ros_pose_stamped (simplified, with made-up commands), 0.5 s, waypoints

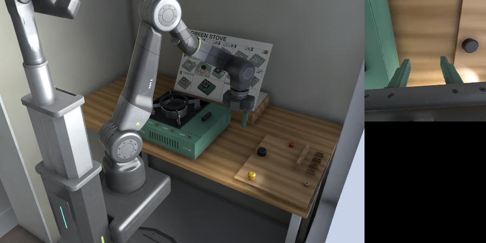R 442 -256 119, 0 1 -100, 4 -100 -1, 54. Base. Camera -581 -654 829, 71 45 -55, 53 -85 -1
pose: {position: {x: 0.4417, y: -0.2559, z: 0.1191}, orientation: {x: -1.000, y: -0.018, z: -0.002, w: 0.005}}
gripper: {position: 0.0540}
base: {forward: 0.0000, left: 0.0000, turn_left: 0.000}

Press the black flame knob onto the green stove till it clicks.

pose: {position: {x: 0.4412, y: -0.3752, z: 0.0900}, orientation: {x: -1.000, y: 0.000, z: -0.001, w: 0.000}}
